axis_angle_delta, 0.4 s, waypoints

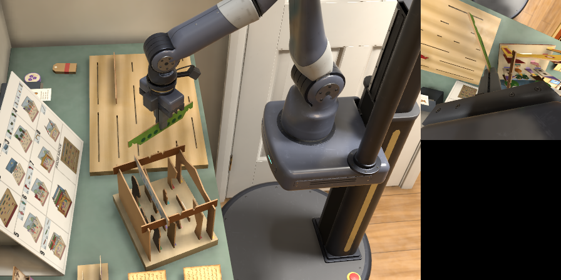R 472 75 201, 0 0 -100, -59 81 -1, 2. Base. Camera 561 1105 1283, -14 -66 -74, -99 14 6

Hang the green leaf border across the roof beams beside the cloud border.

position: -0.2 6.1 1.7; rotation: 0.01 0.01 1.00 32.4; gripper: 0.0
base: 0.0 0.0 0.0
